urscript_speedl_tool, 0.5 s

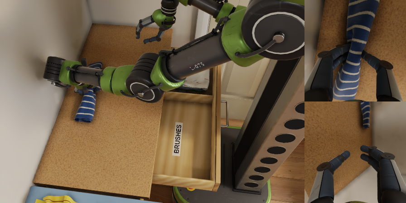R -63 831 894, -73 67 -15, -69 -72 10, 24, tips 0 -21 146, 12 20 147, -12 20 146. L -268 915 693, -6 94 34, 100 5 6, 16, tips 0 16 144, 12 -15 145, -12 -20 146. Base. Camera 1697, -2 82 57, 100 3 0

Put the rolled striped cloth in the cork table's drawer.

speedl(in_tool([0.000, 0.000, 0.000, 0.00, 0.00, 0.00]), a=5) # right
rq_move(207) # right
set_thumb([0.000, 0.000, 0.000]) # right
set_index([0.000, 0.000, 0.000]) # right
set_middle([0.000, 0.000, 0.000]) # right
speedl(in_tool([0.005, 0.004, -0.021, 0.04, 0.01, 0.01]), a=5) # left
rq_move(255) # left
set_thumb([0.000, 0.000, 0.000]) # left
set_index([0.000, 0.000, 0.000]) # left
set_middle([0.000, 0.002, 0.000]) # left
set_base([0.000, 0.000, 0.000])
